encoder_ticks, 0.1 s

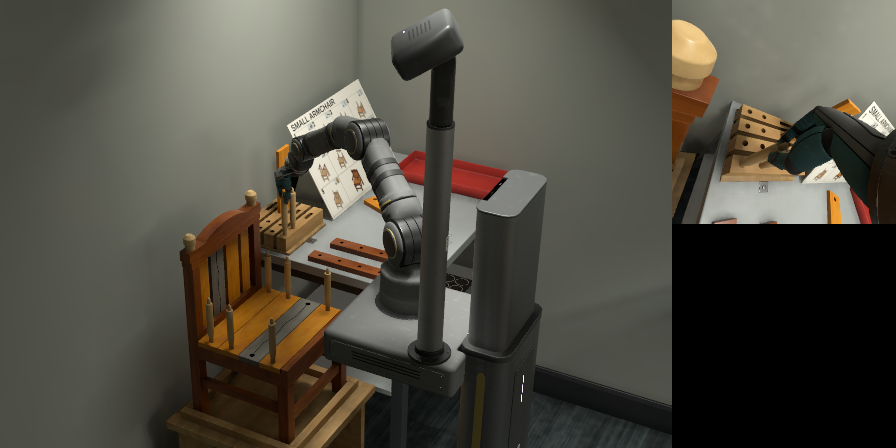R joints 38 49 6 72 -9 22 4, 575 -325 470, 0 0 -100, 85 -53 0, 3, tips 14 28 104, 13 49 105, 6 38 52. Torso joints 570. Base. Camera -774 1883 1782, 42 -77 -47, -88 -48 0
2478,2605,2122,2870,1950,2297,2094,3,14,28,104,13,49,105,6,38,52,570,0,0,2048

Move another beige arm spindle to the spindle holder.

2477,2611,2121,2869,1950,2292,2095,0,15,39,100,15,38,101,6,38,52,570,0,0,2048
